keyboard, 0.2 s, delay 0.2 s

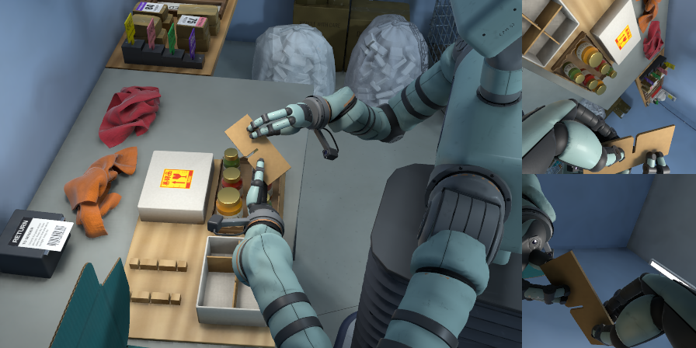R -14 694 776, -94 22 -27, -4 -85 -53, 6, tips 12 30 105, 18 48 106, 4 48 106. L -6 725 724, 7 -48 88, 2 -88 -48, 0, tips 12 -34 104, 18 -45 105, 4 -44 106. Base. Camera 1037, 0 72 70, 100 1 0

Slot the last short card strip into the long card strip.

R> x6 thumb 1 3 -2 index 0 -3 -1 middle 0 1 0
